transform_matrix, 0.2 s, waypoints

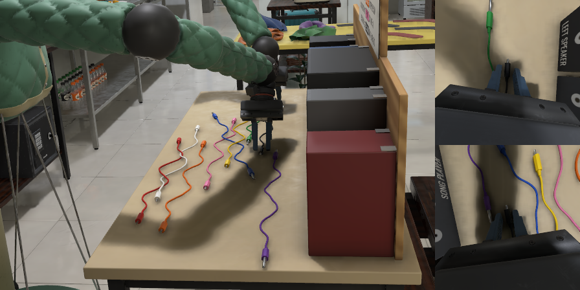R 795 -34 19, -1 -49 -87, -100 1 0, 23. L 796 469 20, 7 50 -86, 99 -15 -1, 25. Base. Camera 946 -1605 567, -16 93 -32, 99 15 -7
right matrix: -0.007 -1.000 -0.005 0.795 -0.869 0.009 -0.495 -0.034 0.495 0.001 -0.869 0.019; gripper: 0.023
left matrix: 0.130 0.989 0.069 0.796 0.855 -0.147 0.498 0.469 0.503 -0.005 -0.865 0.020; gripper: 0.025
base: 0.000 0.000 0.000

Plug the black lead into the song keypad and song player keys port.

right matrix: -0.007 -1.000 -0.003 0.793 -0.863 0.007 -0.504 -0.033 0.504 -0.001 -0.863 0.017
left matrix: 0.138 0.988 0.075 0.794 0.852 -0.157 0.499 0.470 0.505 -0.005 -0.863 0.018
